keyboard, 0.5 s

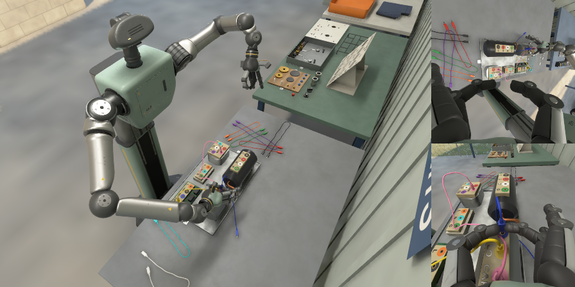R -8 1107 698, 44 42 79, 88 -3 -47, 6, tips 0 -14 129, 23 77 146, 0 10 131, -23 77 145. L 131 833 1074, -9 83 -56, -53 -52 -68, 22, tips 0 21 129, 23 -103 129, 0 -19 130, -23 -100 132. Base. Camera 1247, -3 75 66, 100 4 0

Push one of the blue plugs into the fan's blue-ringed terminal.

R> f4 x6 thumb 0 1 0 middle 0 -3 -2
